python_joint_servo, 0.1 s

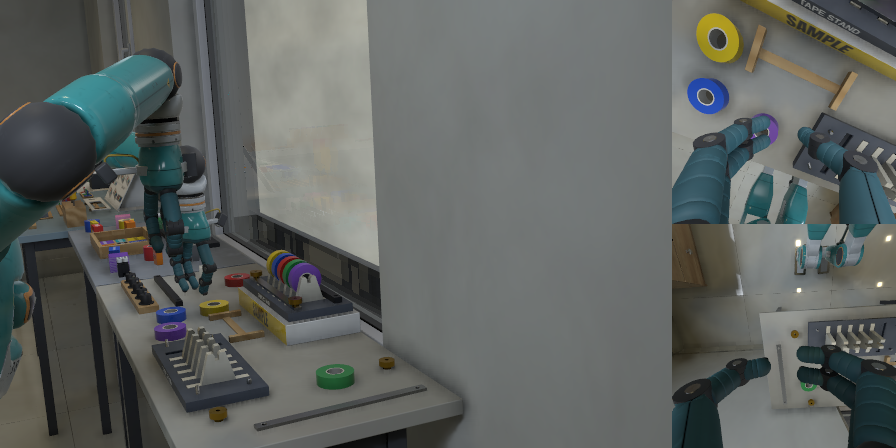R joints 154 97 -89 128 125 -100 -26, 357 -256 263, 0 0 -100, 0 100 0, 25, tips 0 -22 130, 12 20 130, -12 20 130. L joints 121 74 -83 115 -80 85 -2, 475 188 102, 0 2 -100, 36 -93 -2, 30, tips 0 24 145, 12 -23 147, -12 -23 146. Torso joints 343. Base. Camera 182 -1313 487, 36 91 -18, 92 -38 -6
right.servo_j([2.689, 1.694, -1.562, 2.227, 2.179, -1.740, -0.453])
right.gripper.move(0.025)
right.move_thumb(0.000, -0.022, 0.130)
right.move_index(0.012, 0.020, 0.130)
right.move_middle(-0.012, 0.020, 0.130)
left.servo_j([2.117, 1.288, -1.450, 2.000, -1.390, 1.485, -0.028])
left.gripper.move(0.030)
left.move_thumb(0.000, 0.024, 0.145)
left.move_index(0.012, -0.023, 0.147)
left.move_middle(-0.012, -0.023, 0.146)
torso.move(0.343)
base.move(0.000, 0.000, 0.000)

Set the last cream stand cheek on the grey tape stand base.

right.servo_j([2.690, 1.693, -1.561, 2.226, 2.180, -1.741, -0.452])
right.move_index(0.012, 0.020, 0.131)
right.move_middle(-0.012, 0.020, 0.131)
left.servo_j([2.094, 1.420, -1.468, 1.948, -1.382, 1.485, -0.025])
left.move_thumb(0.000, 0.023, 0.145)
